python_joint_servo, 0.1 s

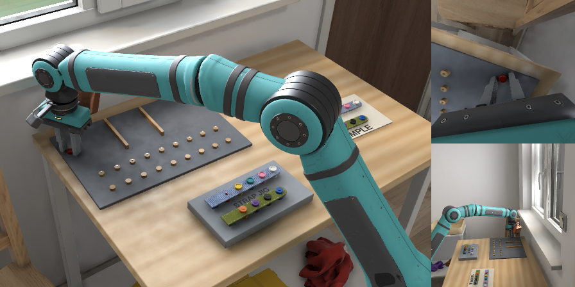R joints -9 33 71 0 76 85, 955 146 22, 0 0 -100, 97 25 0, 25. Base. Camera 91 809 923, 43 -64 -64, -81 -59 4
arm.servo_j([-0.163, 0.568, 1.240, -0.002, 1.325, 1.482])
arm.gripper.move(0.025)
base.move(0.000, 0.000, 0.000)

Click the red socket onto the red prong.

arm.servo_j([-0.163, 0.568, 1.239, -0.002, 1.327, 1.483])
arm.gripper.move(0.000)
